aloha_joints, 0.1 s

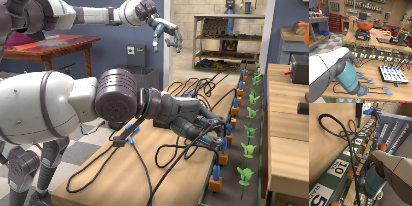R joints 95 47 -51 77 87 -29 -99, 1037 -327 120, 92 -13 -37, 12 99 -3, 0, tips 24 42 134, 27 69 136, 9 56 78. L joints 93 82 -52 126 69 -48 80, 691 287 192, 18 -62 -76, -96 -28 0, 50, tips 21 -9 153, 21 -106 154, 8 -54 93. Torso joints 284. Base. Camera 1084 -857 409, -35 86 -37, 93 37 0
[1.622, 1.426, -0.911, 2.207, 1.205, -0.830, 1.405, 0.42, 0.021, -0.009, 0.153, 0.021, -0.106, 0.154, 0.008, -0.054, 0.093, 1.656, 0.820, -0.894, 1.348, 1.512, -0.512, -1.725, 0.00, 0.024, 0.042, 0.134, 0.027, 0.069, 0.136, 0.009, 0.056, 0.078, 0.284, 0.000, 0.000, 0.000]

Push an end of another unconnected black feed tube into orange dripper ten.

[1.622, 1.425, -0.911, 2.207, 1.204, -0.831, 1.405, 0.42, 0.022, -0.010, 0.153, 0.021, -0.106, 0.154, 0.008, -0.054, 0.093, 1.655, 0.819, -0.894, 1.345, 1.514, -0.513, -1.728, 0.00, 0.026, 0.052, 0.130, 0.029, 0.059, 0.131, 0.009, 0.056, 0.079, 0.284, 0.000, 0.000, 0.000]
